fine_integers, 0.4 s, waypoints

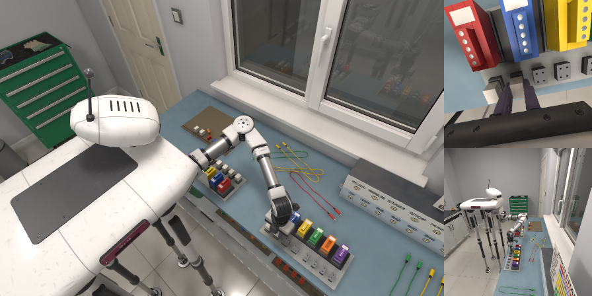R 425 -377 48, 0 0 -100, -1 -100 0, 21. Base. Camera 6 -587 1127, 43 51 -75, 67 -73 -10
42524,-37668,4765,31379,-211,-57,2076,0,0,0

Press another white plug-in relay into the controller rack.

42513,-37575,4860,31364,-212,-84,3576,1,18,2
